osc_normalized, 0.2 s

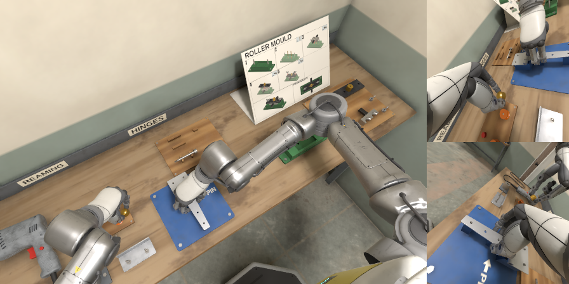R 510 71 61, 0 -3 -100, 6 100 -3, 27, tips 15 28 134, 26 71 135, 7 72 135, -11 46 60. L 581 260 137, 0 0 -100, -67 74 0, 7, tips 16 -35 134, 16 -68 136, 7 -48 73, -11 -45 64. Camera 252 183 935, 41 -30 -86, -57 -82 2

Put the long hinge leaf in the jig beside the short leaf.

[-0.004, -0.002, -0.015, 0.000, 0.000, 0.000, 0.76, 0.000, 0.000, 0.000, 0.000, 0.000, 0.000, 0.000, 0.000, 0.000, 0.000, 0.000, 0.000, 0.000, 0.000, 0.000, 0.000, 0.000, 0.000, 1.00, 0.000, 0.000, 0.000, 0.000, 0.000, 0.000, 0.000, 0.000, 0.000, 0.000, 0.000, 0.000]
